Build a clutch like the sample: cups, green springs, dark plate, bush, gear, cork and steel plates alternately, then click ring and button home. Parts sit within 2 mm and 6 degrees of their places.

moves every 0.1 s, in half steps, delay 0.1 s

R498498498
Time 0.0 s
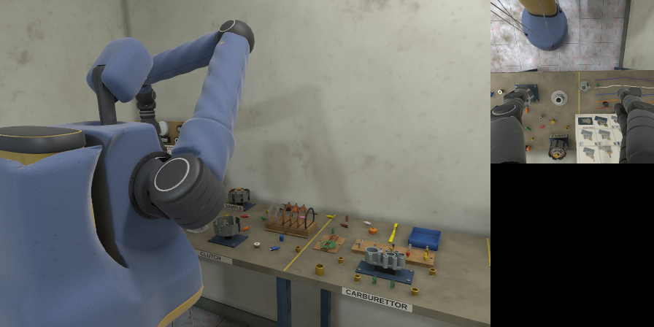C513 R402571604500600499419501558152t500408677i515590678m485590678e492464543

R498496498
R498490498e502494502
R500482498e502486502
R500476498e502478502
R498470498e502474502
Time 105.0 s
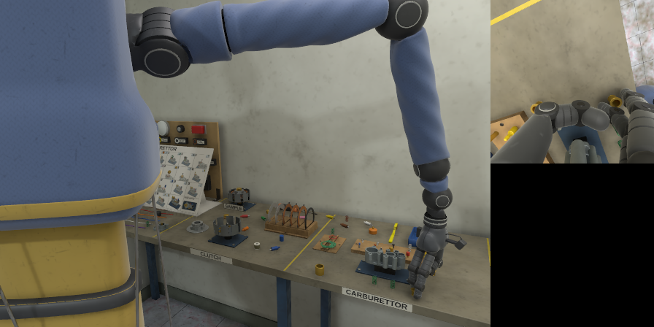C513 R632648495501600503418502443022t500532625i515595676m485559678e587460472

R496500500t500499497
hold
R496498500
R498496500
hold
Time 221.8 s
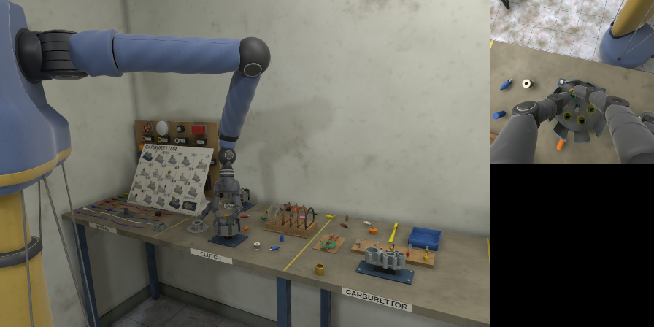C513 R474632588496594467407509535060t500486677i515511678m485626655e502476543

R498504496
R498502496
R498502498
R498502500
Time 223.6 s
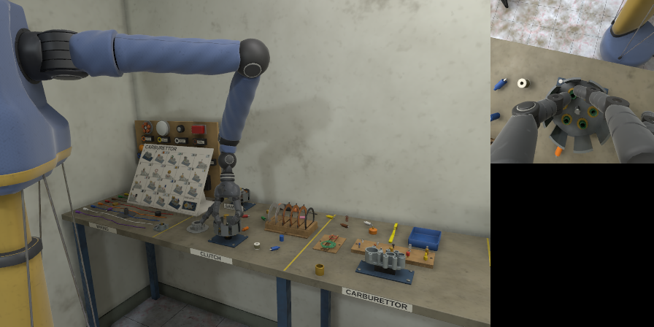C513 R474636588496594467407509535060t500486677i515511678m485626655e502477545

Rt500494498
Rt500494498i500506499
Rt500495500i500507501
Rt500498501i500504501
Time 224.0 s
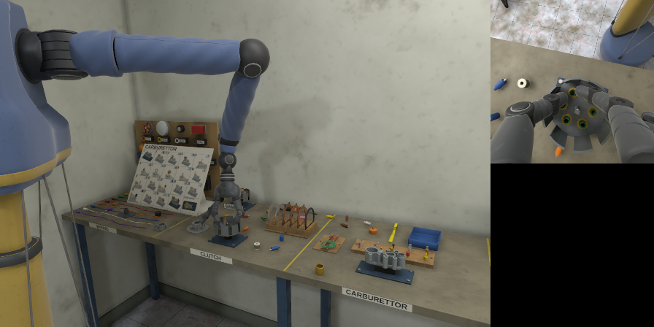C513 R474636588496594467407509535067t500481675i515515677m485626655e502477545

Rt500500503i500501501
Rt500504503
Rt500505502
Rt500504501
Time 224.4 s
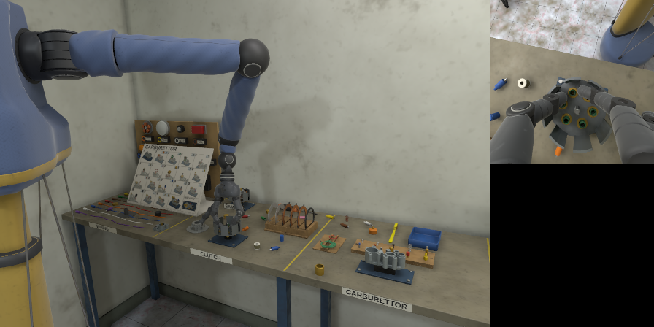C513 R474636588496594467407509535070t500480677i515518678m485626655e502477546

Rt500499500
Rt500497499
R498496498
R498492498t500498499
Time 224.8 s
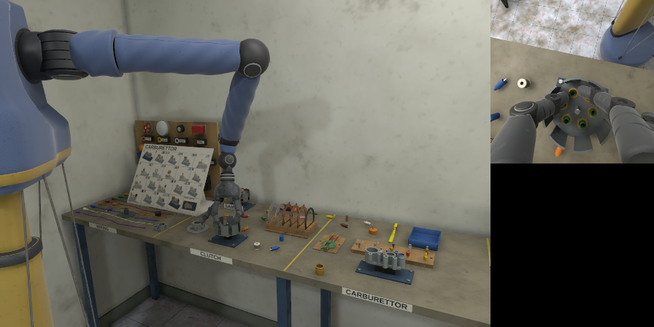C513 R474636588496594467407509535068t500481677i515518678m485626655e502477545

R498464498
R498432498
R498408496e505482444
R498400496e503482446
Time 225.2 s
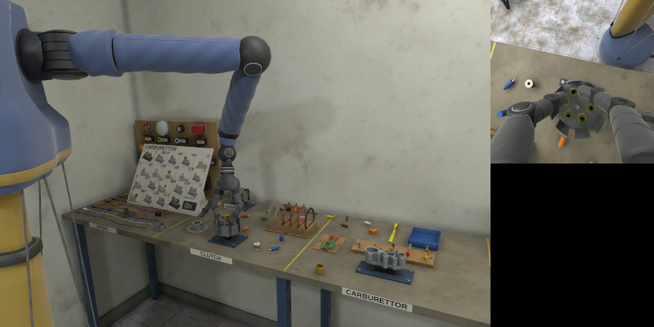C513 R475627588496594467407508535069t500480677i515518678m485626655e503475539

R498412498e501488458
R498434500e500492474
R498464500
R498488500
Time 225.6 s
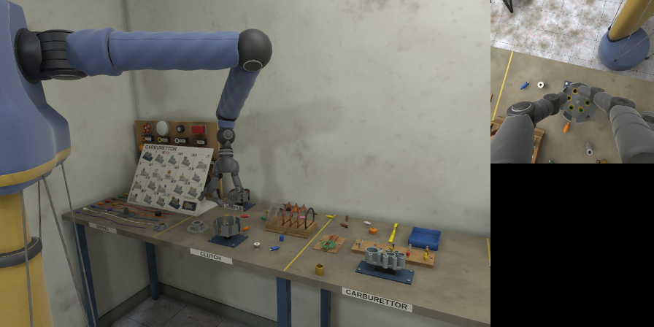C513 R475610588497595468407508535069t500480677i515518678m485626655e503472528

hold
R496496498
B501500500
B508502500
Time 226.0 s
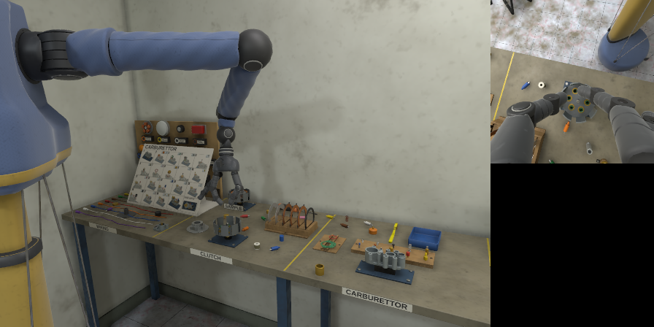C513 R475610588496594467407509535069t500480677i515518678m485626655e503472529

B520506501
B532509501
B541511501
B545512501
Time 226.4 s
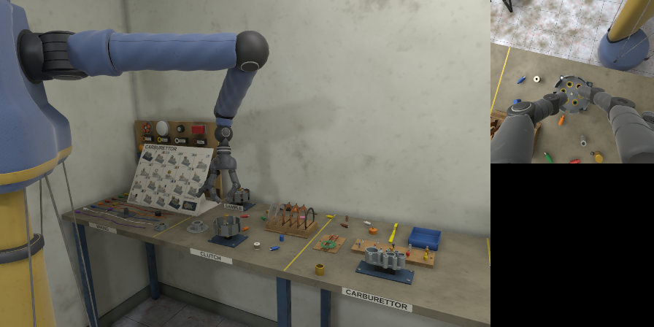C513 R471610597496595468407508535069t500480677i515518678m485626655e500472537

B545512501
B539510501
B528508501
B516504501
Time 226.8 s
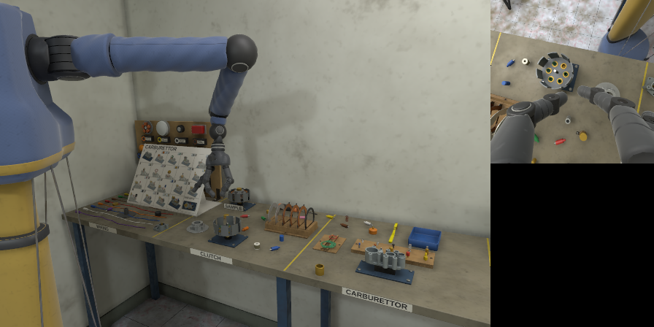C513 R464610617497594467407509535069t500480677i515518678m485626655e494472555

hold
hold
hold
R496498504
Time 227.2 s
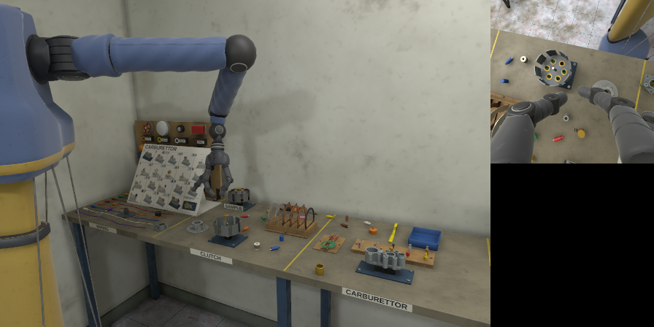C513 R464610618496594467407509535069t500480677i515518678m485626655e492472558

hold
hold
hold
hold
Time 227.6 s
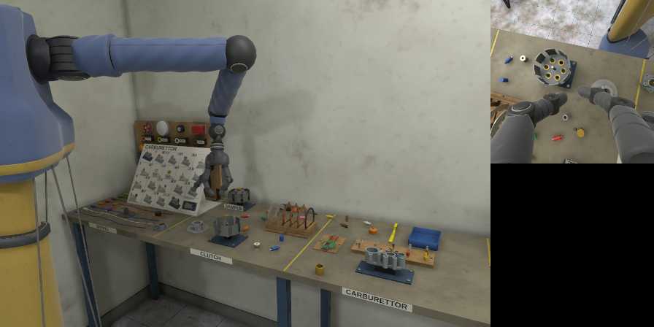C513 R463610619497594467407509534069t500480677i515518678m485626655e492472560

R494496498
R470498515
R441500533
R419502547500498500500
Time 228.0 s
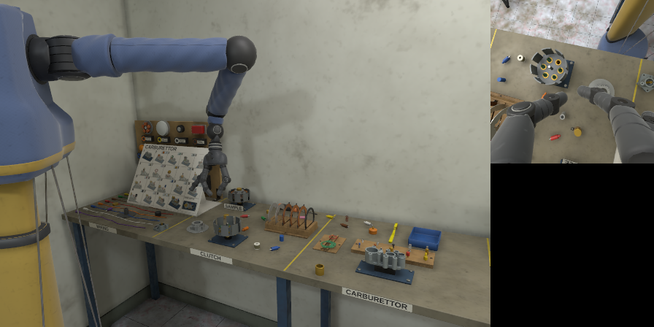C513 R459610621497594467407509534069t500480677i515518678m485626655e492472562

R409502552502498500500
R405502556502498500500
R405502554
R405502552502498502500
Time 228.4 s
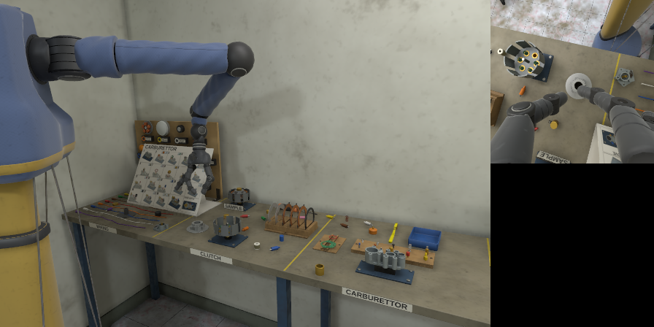C513 R440611633498595468406509533069t500480677i515518678m485626655e491475579

R405502552
R403502552e476512598
R403502554502498502500e470510601
R405502556
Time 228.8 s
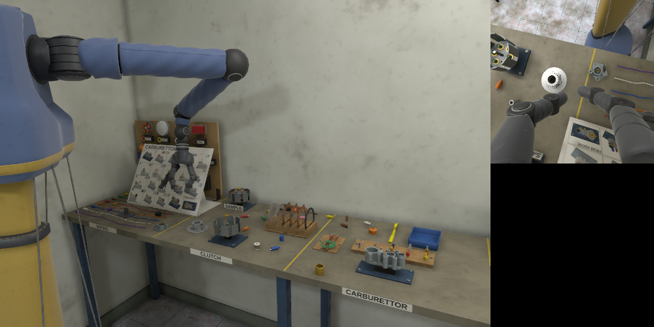C513 R419612645498595468406508532069t500480677i515518678m485626655e486479601

R405502554
R405502552502498500500
R405502552
R405502552e452514587
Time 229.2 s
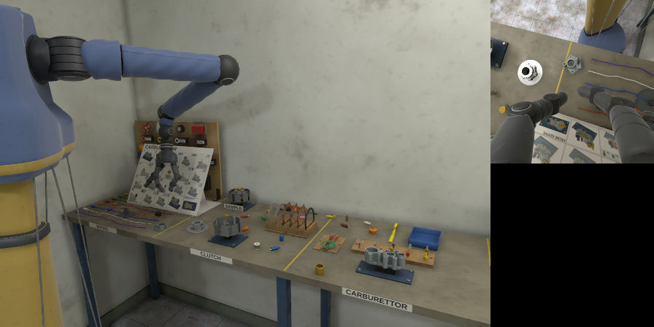C513 R399613657498595469405508531069t500480677i515518678m485626655e477482623

R405502552502498502500e446512587
R403502552e440500591
R405502552e434488593
R405500554502498500500e430498587
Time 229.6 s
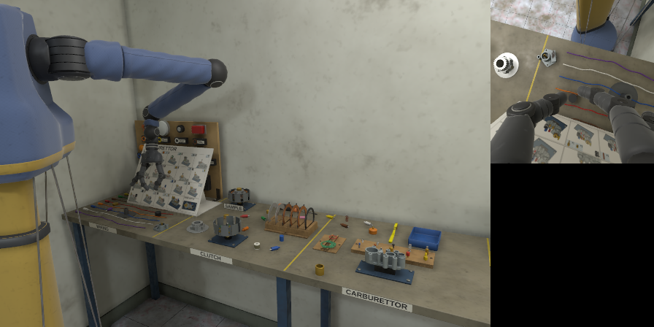C513 R378615668498595469405508530069t500480677i515518678m485626655e464484644

R405502554e433512575
R405504552502498502500e431512571
R407502550
R405500552e419498571
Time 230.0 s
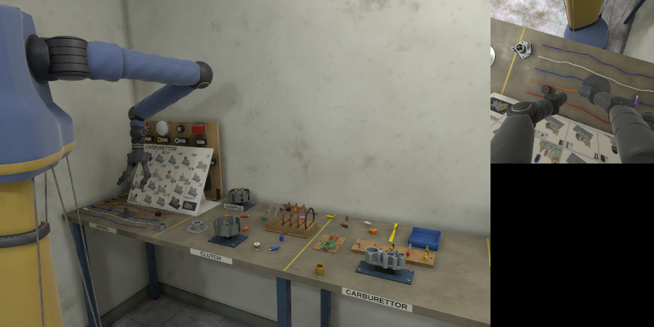C513 R358616681498595470404507528069t500480677i515518678m485626655e447485663

R403502552504498500500e413480572
R403502554e411488566
R407502552e419506553
R417502557502498502500e423514545
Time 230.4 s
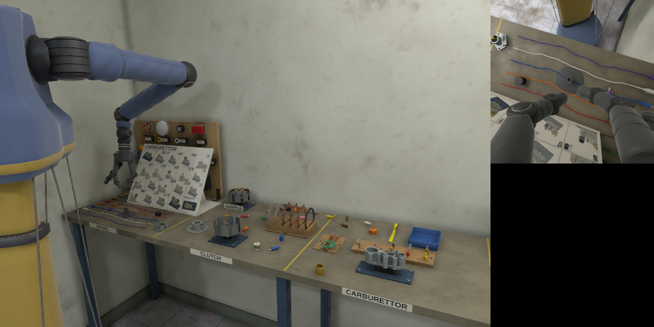C513 R337617693499596471404507527069t500480677i515518678m485626655e428483679

R431506555e429512539
R451508551
R465508545
R475508546
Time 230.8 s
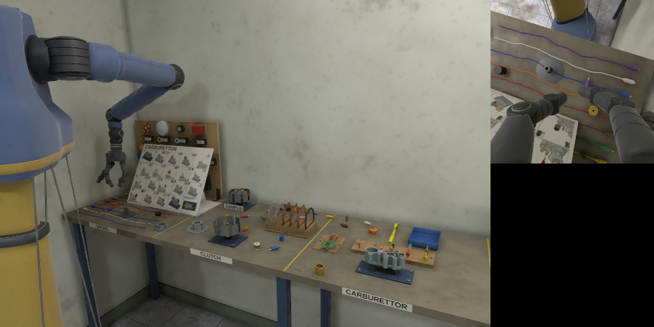C513 R324619705499596471404507526069t500480677i515518678m485626655e412485688

R481510548
R485510550
R487512550
R489512550e460504515
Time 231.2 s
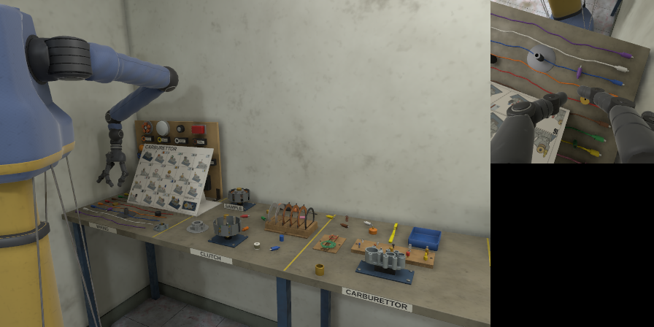C513 R320622716498596471404506526069t500480677i515518678m485626655e404487691

R489512548
R487508548
R489510540
R494504524
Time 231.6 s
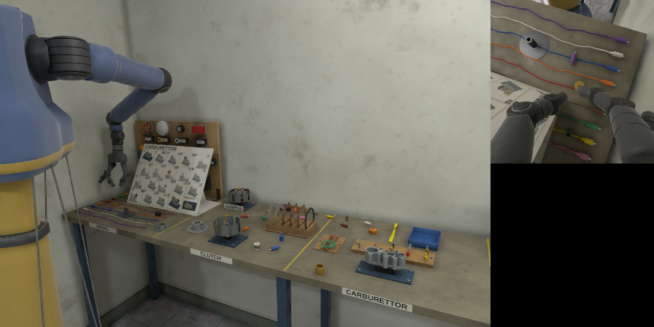C513 R318625727498596471404506526069t500480677i515518678m485626655e395488694

R498500506
hold
hold
hold
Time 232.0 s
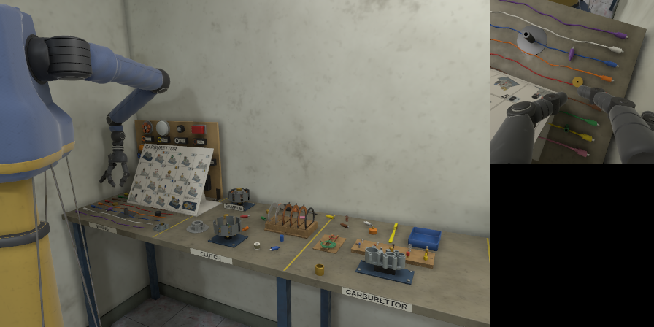C513 R318626729498596471404506527069t500480677i515518678m485626655e393489694

hold
R496498498
hold
hold
hold
